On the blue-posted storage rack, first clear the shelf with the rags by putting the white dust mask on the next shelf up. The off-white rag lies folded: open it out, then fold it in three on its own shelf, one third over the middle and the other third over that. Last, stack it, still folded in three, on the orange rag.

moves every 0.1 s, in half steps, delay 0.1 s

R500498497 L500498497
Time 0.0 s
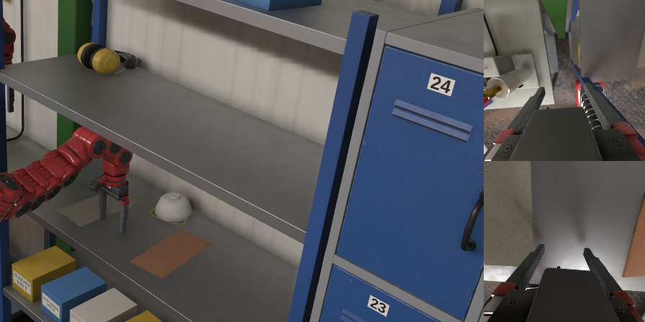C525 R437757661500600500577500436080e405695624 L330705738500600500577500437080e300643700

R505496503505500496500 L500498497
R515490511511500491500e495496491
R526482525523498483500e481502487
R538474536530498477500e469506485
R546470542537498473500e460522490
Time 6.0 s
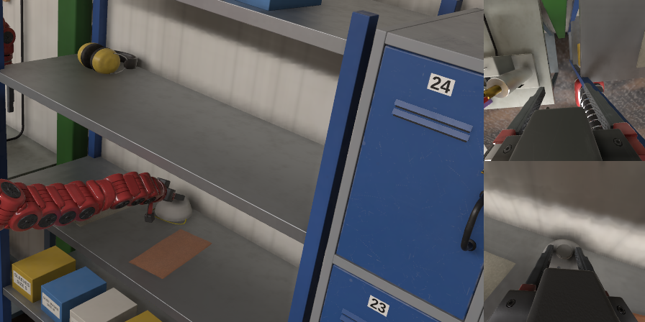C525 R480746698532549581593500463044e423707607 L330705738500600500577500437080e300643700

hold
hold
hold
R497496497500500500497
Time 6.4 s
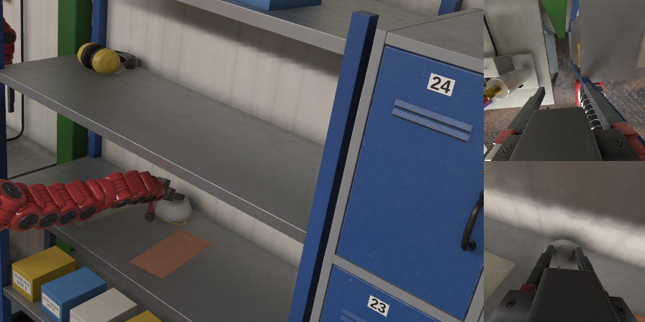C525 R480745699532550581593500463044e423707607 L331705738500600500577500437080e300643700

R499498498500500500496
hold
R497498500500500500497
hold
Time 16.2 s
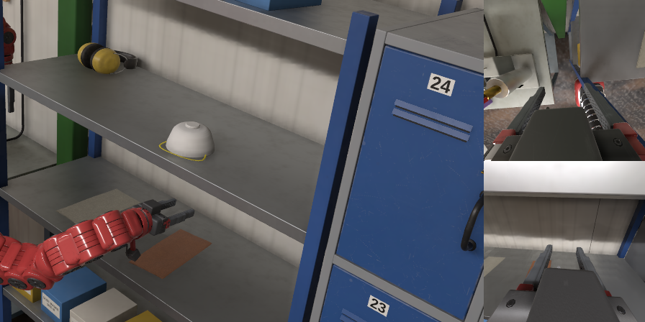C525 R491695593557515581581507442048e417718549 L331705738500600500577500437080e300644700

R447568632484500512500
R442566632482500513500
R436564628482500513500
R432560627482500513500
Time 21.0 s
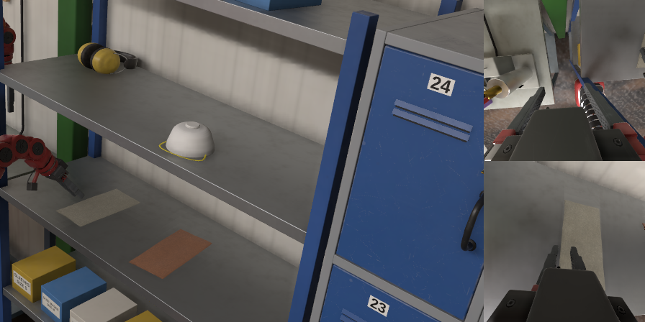C525 R405756695553577535575477437024e349720628 L330705739500600500577500437080e300644700

hold
hold
hold
hold
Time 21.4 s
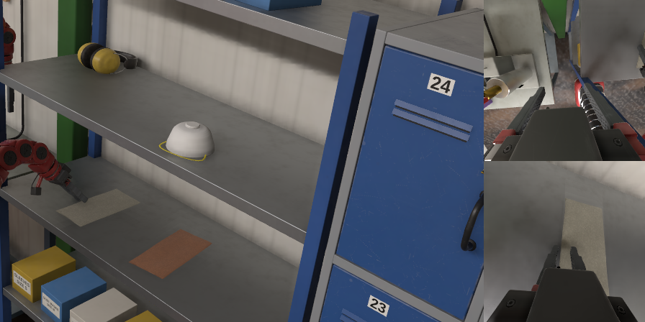C525 R407759696554577535575476438024e352721628 L330705738500600500577500437080e300644700

R500502497
hold
R500504497
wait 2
R505502493499500498500
R509500489
R514500485
R520500483
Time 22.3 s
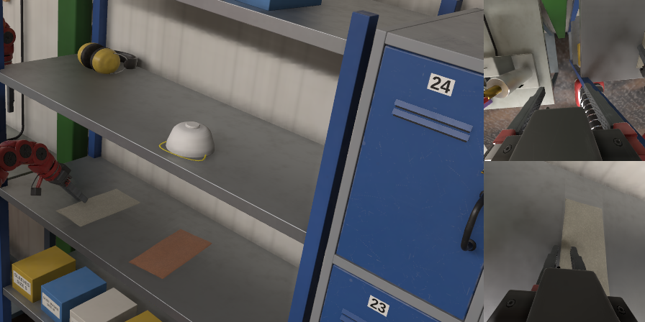C525 R407759696554576536575476438025e352722628 L330705738500600500577500437080e300644700

R523494480496500498500
R521490482495500497496
R520482483495500494500
R515474484495500494492
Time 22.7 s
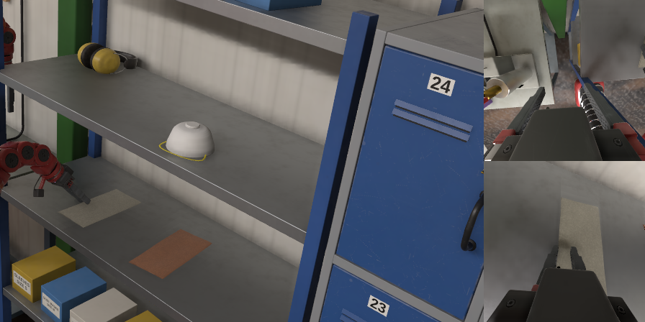C525 R410759694554576535575475438024e353722627 L330705738500600500577500437080e300644700

R515472484
R517472483
R521478479
R524486479501500502500
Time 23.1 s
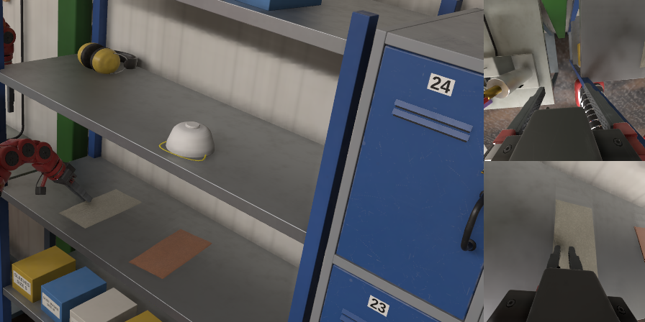C525 R412755692556576533574472439016e354721627 L330705738500600500577500437080e300644700

R523502480509500511500
R518516484517500520500
R512520487523500527500
R506514492526500530484
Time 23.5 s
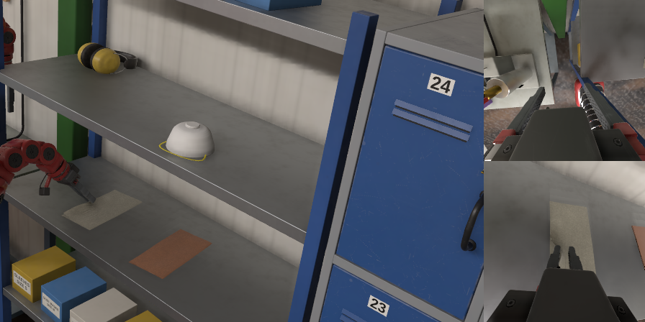C525 R415755689553577535575476438016e356722625 L330705738500600500577500437080e300644700

R497504500523502527500
R491500505518502521500
R490498506512500514500
hold
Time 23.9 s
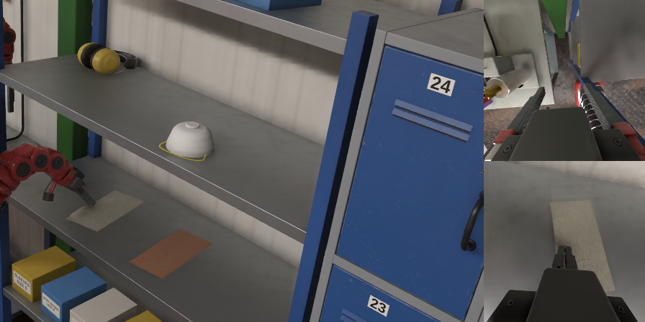C525 R415757689543579545577495436002e359722622 L330705738500600500577500437080e300644700

R497500500
hold
hold
hold
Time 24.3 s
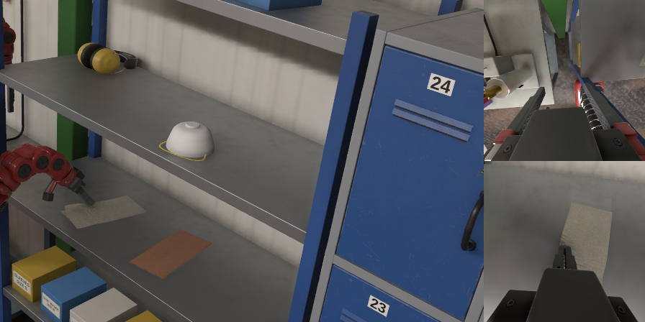C525 R415757690540579547577499436002e360722621 L330705738500600500577500437080e300644700

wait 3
R508478491512500514500
R515456484521500527500
R526436475530502538500
R536424469535500541500
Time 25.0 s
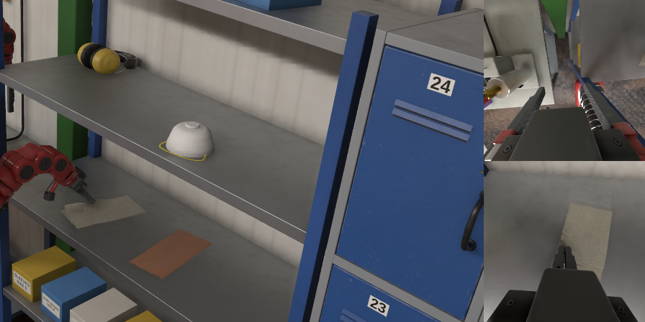C525 R415754689534579551577508436002e361722621 L330705739500600500577500437080e300644700

R553428457536500542500
R568436444538500544500
R586452429538500544500
R599468415536500545500
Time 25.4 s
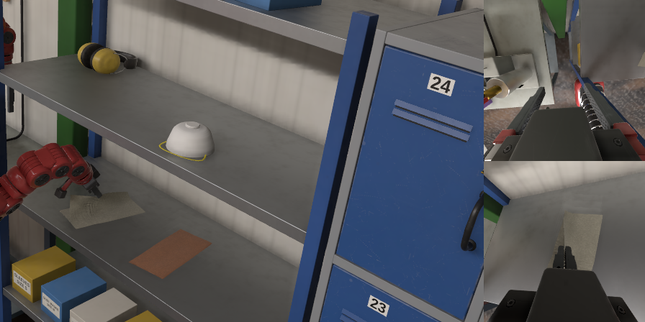C525 R423744683518574565572535440002e371717617 L330705738500600500577500437080e300644700

R608486407536500542500
R611496405535498541500
R611500405529500531500
R608506407518500521500
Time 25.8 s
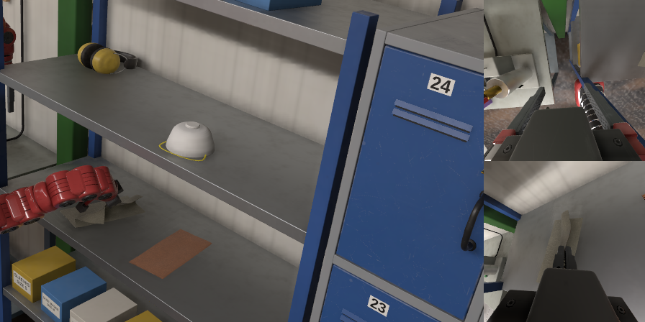C525 R438743670503563577561560449002e389716607 L330705738500600500577500437080e300644700

R596516415
R579528427504500505500
R552526450
hold
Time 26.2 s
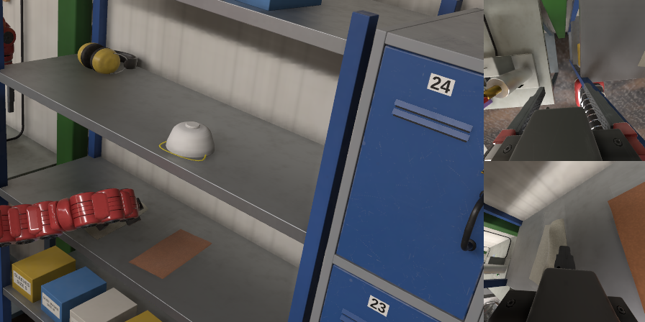C525 R452745659498559581557567453000e406717595 L330705738500600500577500437080e300644700

hold
hold
hold
R499498498
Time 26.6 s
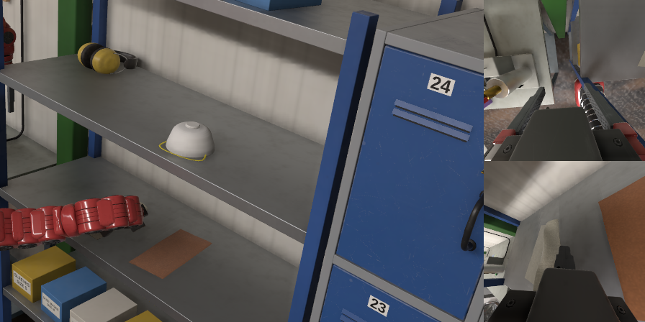C525 R455747656498558581557567453000e409718591 L331705738500600500577500437080e300644700

R499498498500500500540
R494498508495500494540
R487500522490500488540
R479502540480500477539
R469504553474500470526
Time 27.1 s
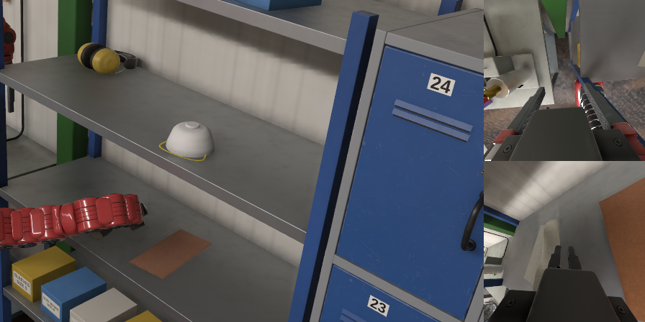C525 R454747657500560580558565451021e408718593 L331705738500600500577500437080e300644700

R466502561470500462500
R464502565468500459500
R462500569468500459500
R464500568468500459500
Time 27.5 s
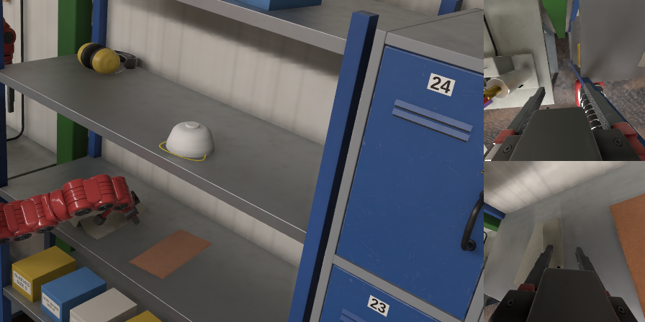C525 R450748666510570571568547444047e399717603 L330705738500600500577500437080e300644700

R462498569468500459500
R464500568468500459503
R464508565469500461500
R471518562472500461500
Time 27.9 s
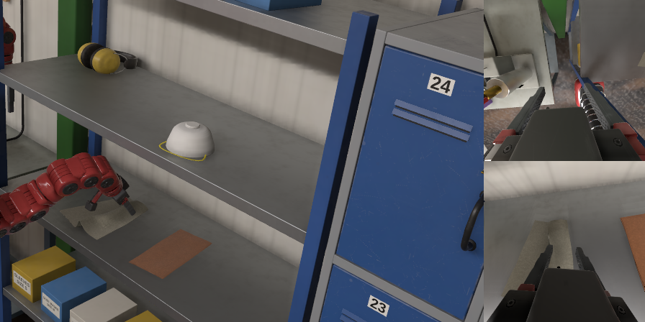C525 R445748676525577558575522438047e389716614 L330705738500600500577500437080e300644700

R481534548480500470500
R492548533
R500552516
R501548504
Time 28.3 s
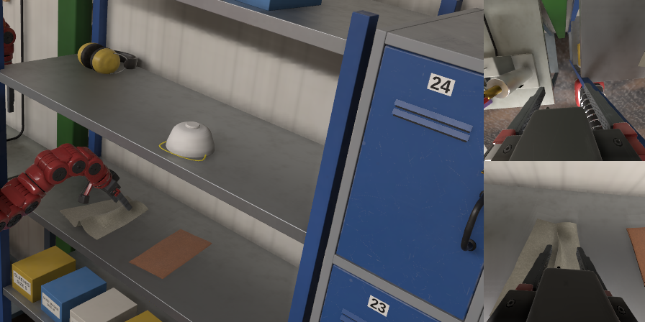C525 R441752685538579548577501437050e381718621 L330705739500600500577500437080e300644700

R500536497
R500524497500500500510
R503514495
R506508492500500500515
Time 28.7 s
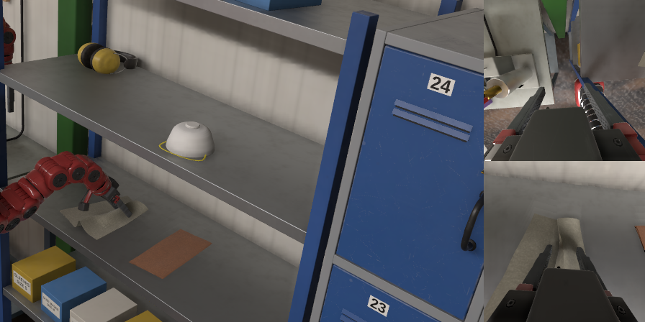C525 R441759686539579548577500437055e381721620 L330705738500600500577500437080e300644700

R509504489
R511504488500500500510
R514504485
R515504484
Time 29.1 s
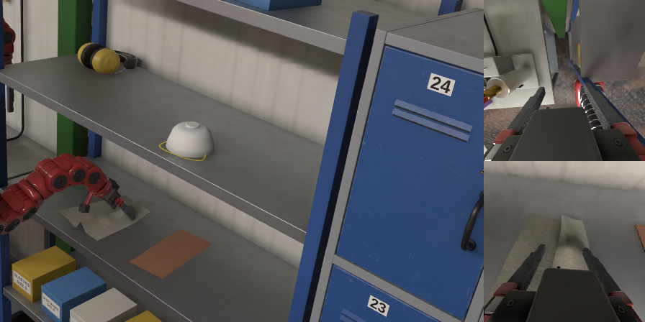C525 R442760685540578548577500437080e381722619 L330705738500600500577500437080e300644700

R514504485
R511502488
R509500489504500507500
R511496488508500512500
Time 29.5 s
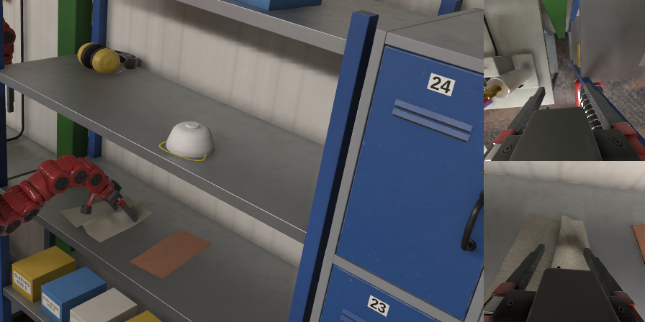C525 R444760684540578548577500437080e382722618 L330705738500600500577500437080e300644700

R517494486513500518500
R524490482515500521500
R531492481513500518500
R539496477
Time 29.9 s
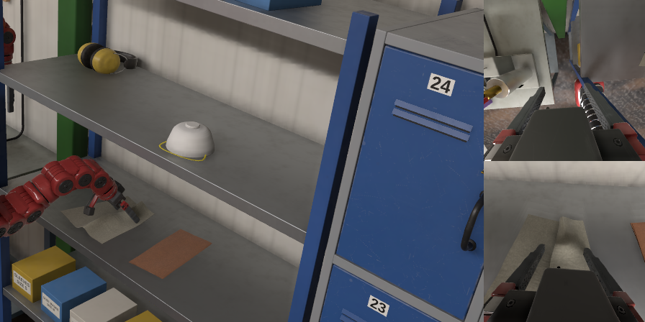C525 R446759682535578552577507437080e386721617 L330705738500600500577500437080e300644700

R543498476
R544500475
R542500475
R537500476
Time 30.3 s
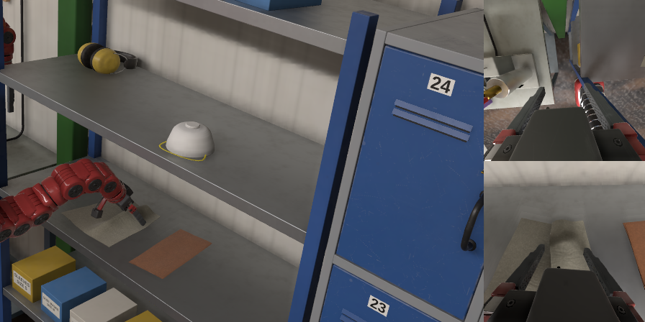C525 R451758680531578554577513437080e392720614 L330705738500600500577500437080e300644700

R527496482
R517490486
R502466490497500497500
R492438491495500494496
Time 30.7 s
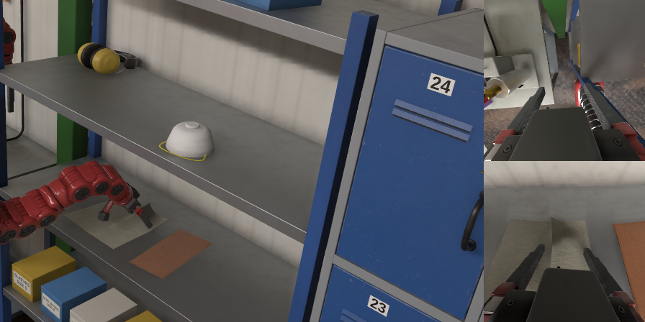C525 R456758677531578554577514437080e396720612 L330705738500600500577500437080e300644700

R469432492492500491500
R444446493493500492489
R412460496
R384472497496500495493e394506520
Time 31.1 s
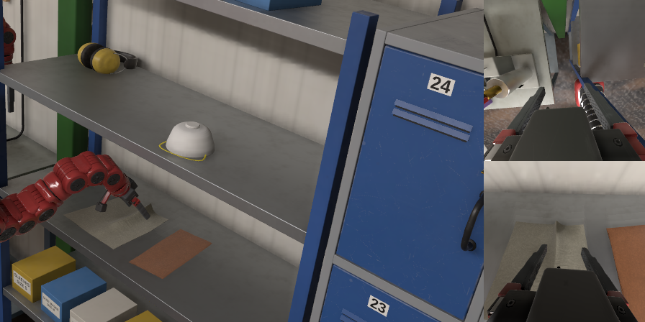C525 R453750676534578552577509437069e393717614 L330705738500600500577500437080e300644700

R366470497496500495500
R356470498495500494493
R350472497e370500511
R350472497496502495493e359490513
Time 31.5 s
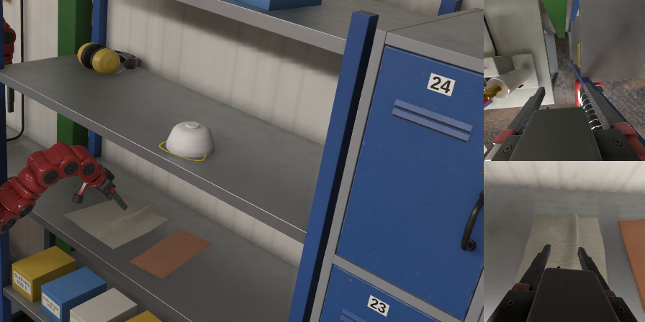C525 R435746676535579551577506437055e377718617 L330705738500600500577500437080e300644700

R350472497496502495500e344476515
R353472497496500495496e336464512
R367476496495500497500e348458507
R388480493495500497500e372458502
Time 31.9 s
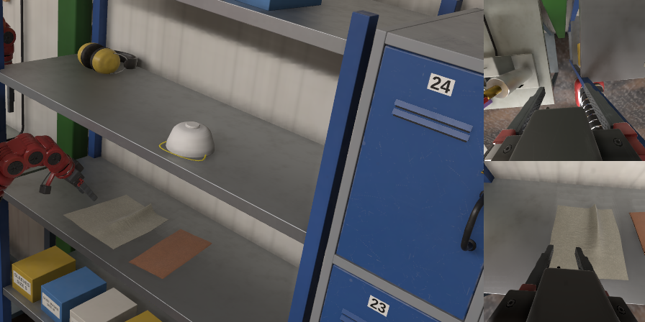C525 R413741676538578549577503437044e355716618 L330705738500600500577500437080e300644700

R424486494e412468499
R456492495
hold
hold
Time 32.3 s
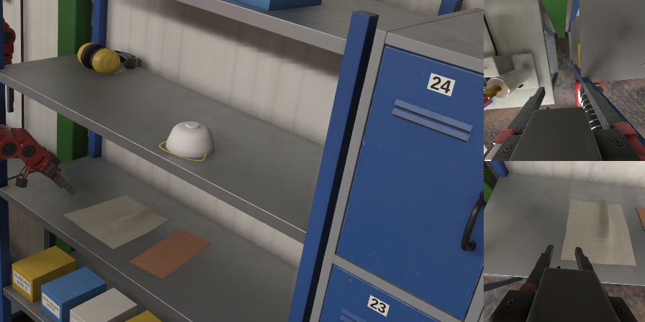C525 R399739676539579548577500437044e338711618 L330705738500600500577500437080e300644700

hold
hold
hold
hold
R527502503e515488511
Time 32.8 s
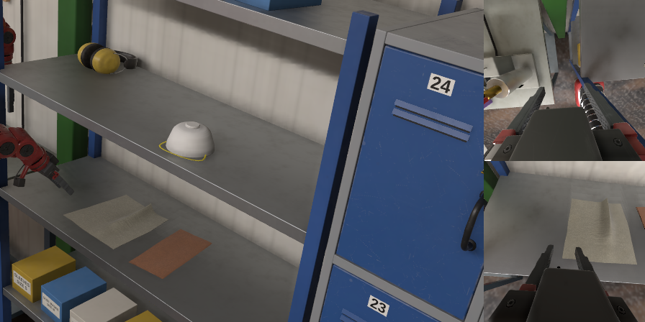C525 R398739676539579547577500437044e337710618 L330705738500600500577500437080e300644700

R556506513e537482521
R593512523
R621514530
R641516535
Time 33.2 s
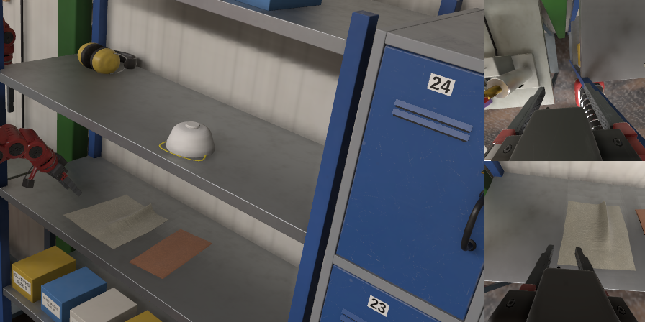C525 R406741678539579547577500436044e341709620 L330705738500600500577500437080e300644700

R645518537
R649518535
R649518535
R650518537
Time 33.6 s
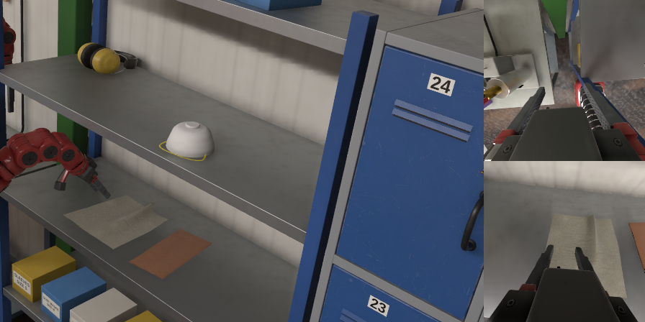C525 R427744684539579547577499436044e360708625 L330705738500600500577500437080e300644700

R649522535
R638532532
R625542529
R591560520
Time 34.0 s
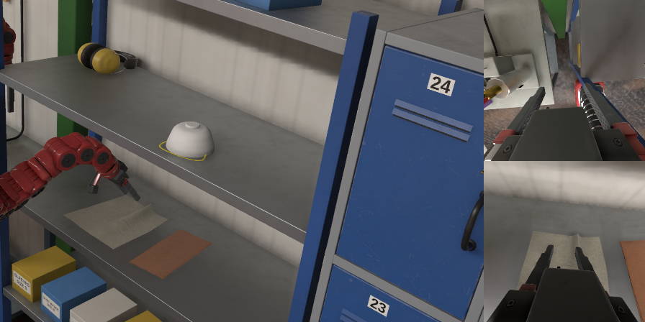C525 R449747691539579547577499436044e384707626 L330705738500600500577500437080e300644700

R560568512
R528568505
R513554500503500500509
R504532499
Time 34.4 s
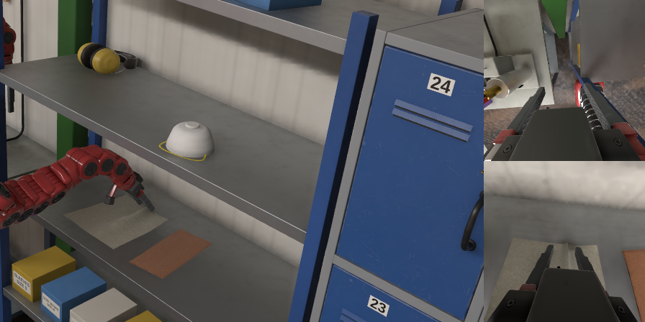C525 R458757693539579547577499436044e398708624 L331705738500600500577500437080e300644700

R502516499503500500520
R499506498
R499504498500500500512
hold
